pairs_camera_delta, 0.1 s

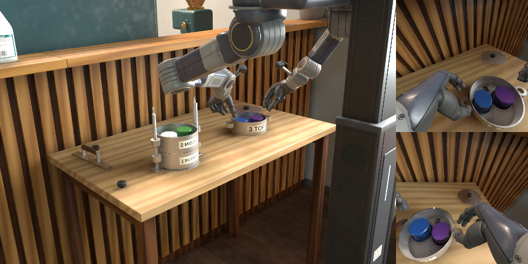R 289 -103 1703, -43 88 21, -22 -33 92, 20, tips 15 30 124, 24 64 126, 6 64 125, -10 40 66, -22 39 60. L 122 -75 1640, 42 73 54, 54 28 -80, 44, tips 15 -17 124, 23 -77 126, 6 -76 125, -10 -40 66, -21 -39 60. Base. Camera 579, -2 -94 -34

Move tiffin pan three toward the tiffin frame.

R: position x=+0 y=+4 z=+2 rotation rx=+0.0 ry=-0.2 rz=-0.1 grip=+5 thumb thumb_x=+0 thumb_y=-5 thumb_z=+0 index index_x=+0 index_y=+5 index_z=+0 middle middle_x=+0 middle_y=+5 middle_z=+0 ring ring_x=+0 ring_y=+0 ring_z=+0 little little_x=+0 little_y=+0 little_z=-1 | L: position x=+0 y=+4 z=+2 grip=-1 thumb thumb_x=+0 thumb_y=+0 thumb_z=+0 middle middle_x=+0 middle_y=+0 middle_z=+0 little little_x=+0 little_y=+0 little_z=-1 | base forward=+0 left=+0 turn_left=+0.0
